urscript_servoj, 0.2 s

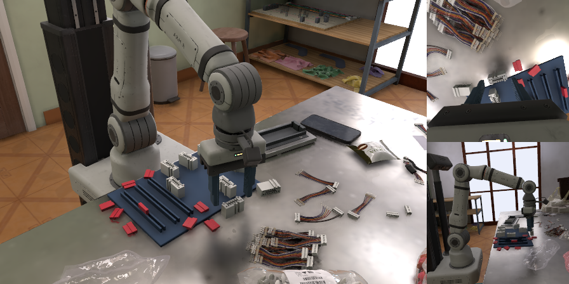R joints 11 7 106 1 68 -166, 495 -78 792, 0 1 -100, -41 -91 -1, 59. Torso joints 158. Camera 871 -530 1271, -58 62 -52, 72 69 1
servoj([0.1841, 0.1188, 1.8418, 0.0120, 1.1794, -2.9057])
rq_move(118)
set_torso([0.158])

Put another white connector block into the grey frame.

servoj([0.1859, 0.1289, 1.8605, 0.0118, 1.1506, -2.9165])
